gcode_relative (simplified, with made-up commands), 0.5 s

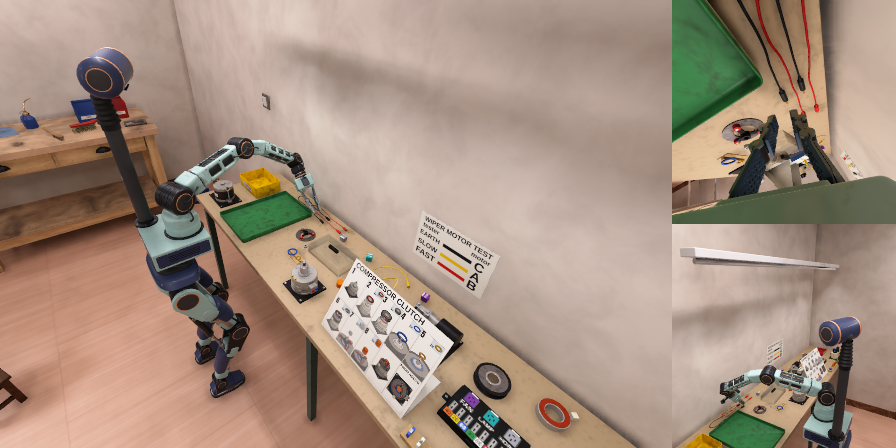R 684 -4 82, 6 -65 -76, 96 -17 22, 24. Base. Camera -160 -1183 1048, 52 62 -59, 79 -62 5

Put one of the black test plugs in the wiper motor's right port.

G91 G1 X8.4 Y39.2 Z-7.1 A-3.1 B11.3 C13.2 S23.6
